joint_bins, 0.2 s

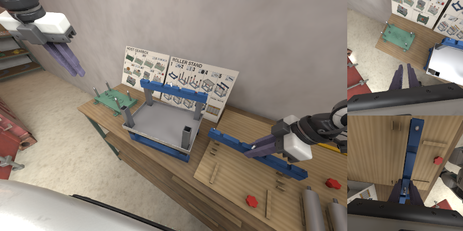R joints 109 62 -116 117 -78 59 157, 429 -198 128, 11 33 -94, -95 30 -1, 25. L joints 127 73 -96 97 -89 108 -141, 446 463 346, 25 15 -96, 30 -95 -6, 16. Torso joints 400. Base. Head 15 45. Camera 149 21 531, 68 19 -71, 27 -96 0

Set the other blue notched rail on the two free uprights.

146 109 133 128 143 132 144 0 129 127 129 127 128 129 128 31 126 128 128 128 128 128
